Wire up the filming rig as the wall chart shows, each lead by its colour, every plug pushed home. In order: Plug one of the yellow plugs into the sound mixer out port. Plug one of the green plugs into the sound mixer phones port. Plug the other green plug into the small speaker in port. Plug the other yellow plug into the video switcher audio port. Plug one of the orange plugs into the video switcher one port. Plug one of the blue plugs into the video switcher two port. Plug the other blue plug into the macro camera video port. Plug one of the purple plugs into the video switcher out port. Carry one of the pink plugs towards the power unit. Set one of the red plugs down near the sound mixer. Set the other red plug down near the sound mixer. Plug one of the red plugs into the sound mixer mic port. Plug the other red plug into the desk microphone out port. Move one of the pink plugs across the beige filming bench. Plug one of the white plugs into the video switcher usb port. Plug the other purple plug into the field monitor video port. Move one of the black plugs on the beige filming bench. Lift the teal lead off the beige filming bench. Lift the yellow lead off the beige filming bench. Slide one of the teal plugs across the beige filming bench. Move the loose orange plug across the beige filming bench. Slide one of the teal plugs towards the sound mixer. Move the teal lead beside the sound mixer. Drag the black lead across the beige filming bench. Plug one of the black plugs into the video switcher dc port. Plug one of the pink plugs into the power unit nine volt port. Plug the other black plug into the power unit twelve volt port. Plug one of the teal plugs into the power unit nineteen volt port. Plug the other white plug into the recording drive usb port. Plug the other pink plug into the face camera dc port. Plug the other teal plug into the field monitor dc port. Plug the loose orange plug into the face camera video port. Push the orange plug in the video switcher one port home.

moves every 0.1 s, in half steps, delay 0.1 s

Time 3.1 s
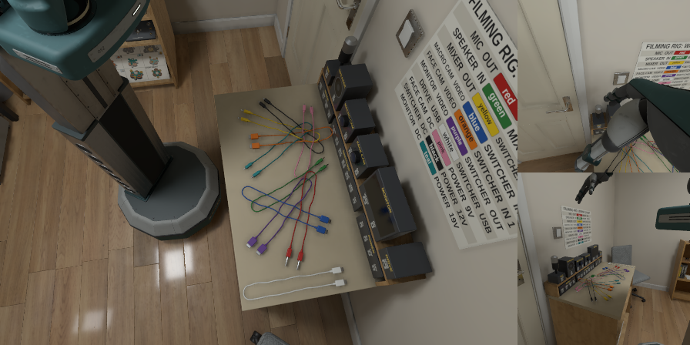C568 R517598440512581558593510466096t515488623i521606624m504606625e416502391

hold
R500506500e500506500
R500516500e500516500
R500526500e500528500
R500536500e500538500
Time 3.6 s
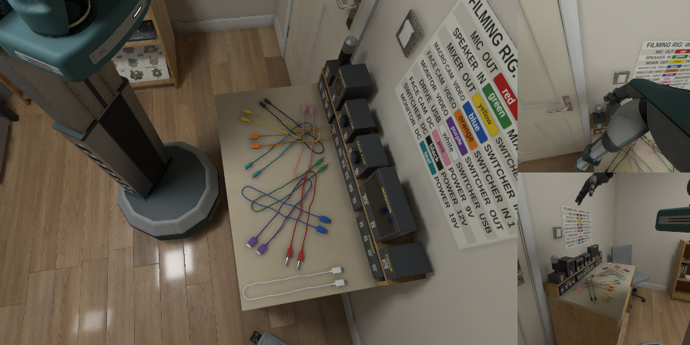C568 R516600440512581558594510466096t515488623i521606624m504606625e416503391

R500546500e502544501
R500554500e506546501
R500552500e505544503
R499546497e502542501
R499542497e500542500
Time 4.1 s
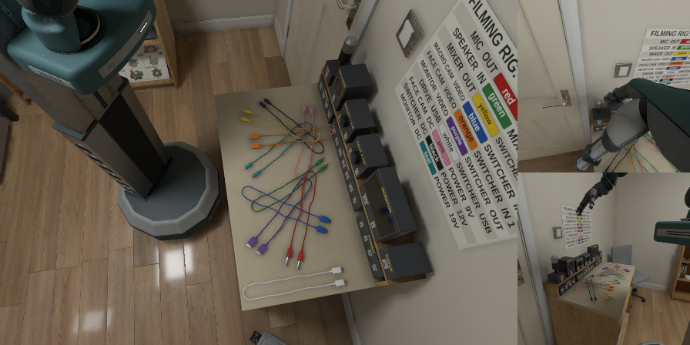C568 R517612440512581558594510466096t515488623i521606624m504606625e417514392

R500542500e500542500
R500542500e500542500
R500542500e500542500
R500540500e498542499
R500542500e500544500
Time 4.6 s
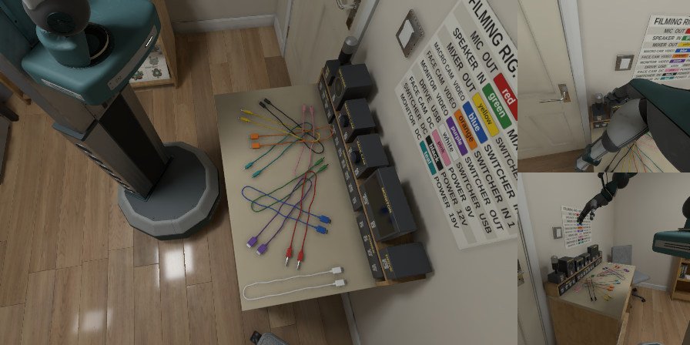C568 R517624440512581558593510466096t515488623i521606624m504606625e417525392

R500544500e500544500
R500542500e498544499
R500542500e498544499
R498544499e500544500
R498544499e500544500
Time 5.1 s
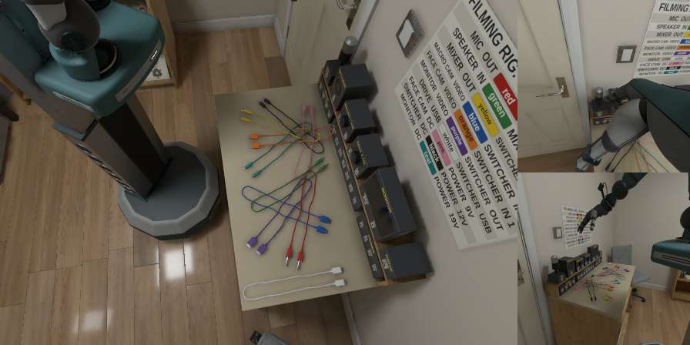C568 R517635440512581558594510466096t515488623i521606624m504606625e417536392

R500544500e500544500
R500542500e500544500
R500542500e500544500
R501542498e500544500
R501540498e498544499
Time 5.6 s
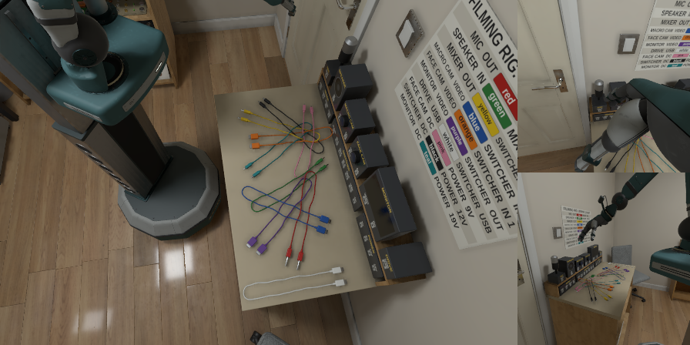C568 R516646440512581558594510466096t515488623i521606624m504606625e417548392

R500532500e492542498
R500522500e492532498
hold
R500502500
hold
